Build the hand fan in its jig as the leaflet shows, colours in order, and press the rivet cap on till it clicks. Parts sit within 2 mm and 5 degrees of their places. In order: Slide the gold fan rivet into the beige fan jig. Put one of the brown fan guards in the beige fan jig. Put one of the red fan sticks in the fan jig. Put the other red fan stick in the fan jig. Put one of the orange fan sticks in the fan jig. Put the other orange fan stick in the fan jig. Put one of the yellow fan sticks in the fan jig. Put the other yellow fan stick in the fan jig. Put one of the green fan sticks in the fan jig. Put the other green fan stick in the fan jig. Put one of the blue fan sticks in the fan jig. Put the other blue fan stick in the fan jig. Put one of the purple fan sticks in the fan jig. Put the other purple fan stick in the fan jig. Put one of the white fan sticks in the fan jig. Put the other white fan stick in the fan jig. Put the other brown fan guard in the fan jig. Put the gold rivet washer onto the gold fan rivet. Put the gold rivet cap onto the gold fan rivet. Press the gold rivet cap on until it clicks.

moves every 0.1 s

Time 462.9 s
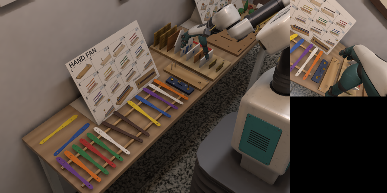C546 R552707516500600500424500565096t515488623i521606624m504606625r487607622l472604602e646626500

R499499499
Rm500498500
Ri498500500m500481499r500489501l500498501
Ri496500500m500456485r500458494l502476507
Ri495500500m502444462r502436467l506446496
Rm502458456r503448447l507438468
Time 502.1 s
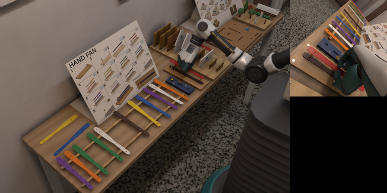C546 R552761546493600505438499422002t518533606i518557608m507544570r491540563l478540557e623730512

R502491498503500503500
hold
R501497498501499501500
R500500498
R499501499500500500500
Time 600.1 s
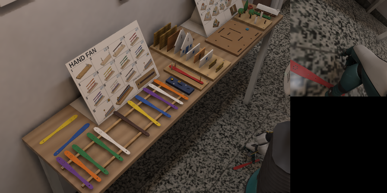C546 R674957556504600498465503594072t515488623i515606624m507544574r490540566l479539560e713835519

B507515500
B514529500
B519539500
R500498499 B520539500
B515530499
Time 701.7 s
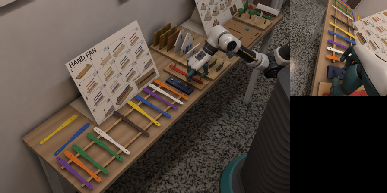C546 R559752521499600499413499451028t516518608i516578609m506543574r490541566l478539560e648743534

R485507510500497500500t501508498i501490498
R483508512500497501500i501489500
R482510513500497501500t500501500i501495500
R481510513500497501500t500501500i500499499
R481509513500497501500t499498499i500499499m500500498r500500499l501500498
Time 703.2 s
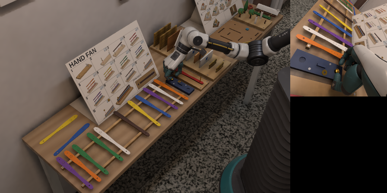C546 R534766538498600498421497438012t517527606i518564607m506543573r490540565l479539559e630732543

R496501502i500501500
R498500501500499500500
R499498499500499500500
R501498499
hold
hold
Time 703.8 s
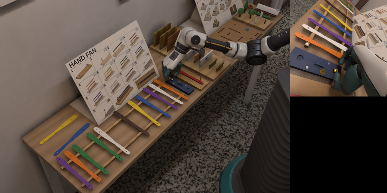C546 R533766539498600498423497437012t518528607i518565608m506543574r490540566l479539560e629731543

hold
hold
R501498500
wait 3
R501503499502500498500
R500507499503500497500
R500508498503500497500
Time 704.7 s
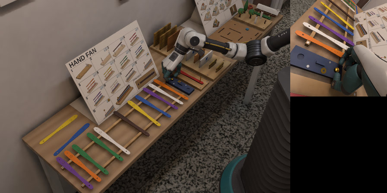C546 R534768539500600499423499437012t518528607i518565608m506543574r490540566l479539560e628731542

R501506499
R501502499
hold
hold
Rt500505499i501495500
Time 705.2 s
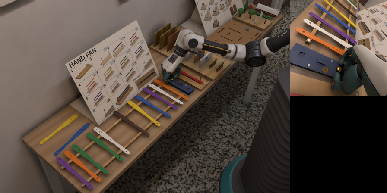C546 R533770539502600501423502437011t518528607i518565608m506543574r490540566l479539560e627731540

hold
Rt500505500i500495500
Ri500495500
Ri500495500
Rt500501500i501495500
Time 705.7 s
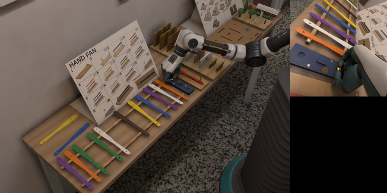C546 R533770539502600501423502437003t518533607i518558608m506543574r490540566l479539560e627731540

Rt500499499i500499499
Rt500502498i500498498m500500497r500500497l500500497
Rl501500497
Rt501505498i501496499m500500497r500500497
Rm500500497r500500497l501501498
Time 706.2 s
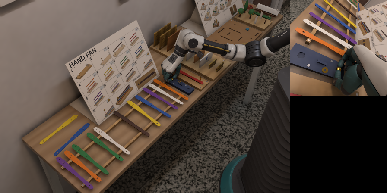C546 R533770539502600501423502437002t518534606i519557608m506543571r490540563l479539557e627731540

Rm500500497l500500498
Rt500503499m500500497r500500497l500500498
R501495499i500496498m500500497r500500497l500500498
R501490499
R501485499
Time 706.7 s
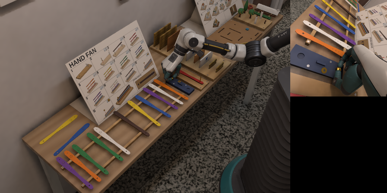C546 R533768539502600501422502437001t518534606i518557608m506543566r490540559l479540554e627731541

R501480499500502500500m500501498r499501499l500501499
R503472498500504500500
R507466495500505501500
R520466486500506501500r500501499l500501499
R533471476499506500500
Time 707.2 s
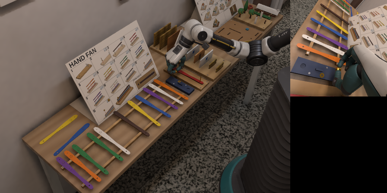C546 R539754535501600501418501443002t518534606i518557608m506544565r490541558l478541553e630732543

R542480469499506500500
R546487466500506500500
R546492466500506500500
R542493469499506500500
R534494475499506499500
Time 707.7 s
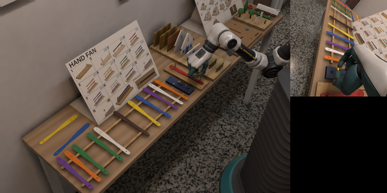C546 R561748519499600500412499453002t518534606i518557608m506544565r490542557l478542552e646742534

R524495483500506499500
R512497490
R504499496500501500500
hold
hold
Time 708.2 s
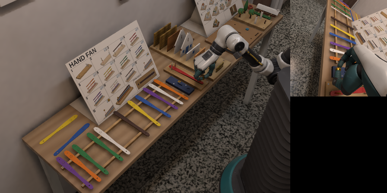C546 R565748516500600500410500457002t518534606i518557608m506544565r490542557l478542552e651745526

hold
hold
R500499497
hold
R500499498
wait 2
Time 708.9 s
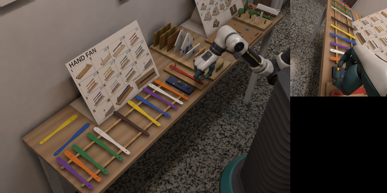C546 R565748516500600500410500457002t518534606i518557608m506544565r490542557l478542552e650745525

B497500500
B489499499
B477498498
B464496497
B453495496
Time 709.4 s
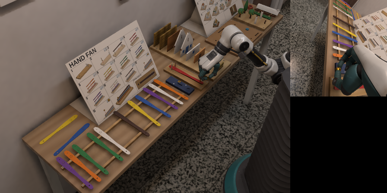C546 R573748517500600500410500457002t518534606i518557608m506544565r490542557l478542552e660745527

B444495496
B438494495
B436494495
B434494495
B437494495
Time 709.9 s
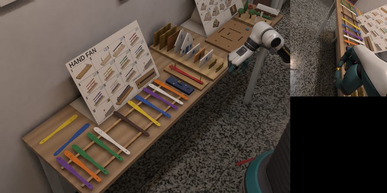C546 R607748524500600500409500459002t518534606i518557608m506544565r490542557l478542552e693745531

B442494495
Rt501502499i501495497r500501500 B448495496
B456496497
B467497497
B479498498
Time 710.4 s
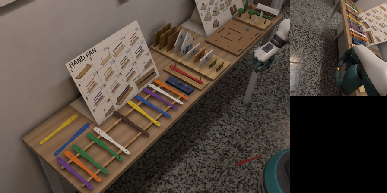C546 R635747529499600500408499460002t518534606i518557608m506544565r490542557l478542552e719745535

hold
hold
hold
hold
hold
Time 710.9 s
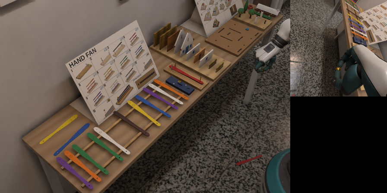C546 R635748529500600500408500460002t518534606i518557608m506544565r490542557l478542552e721745535

hold
hold
hold
hold
R497501496499498501500
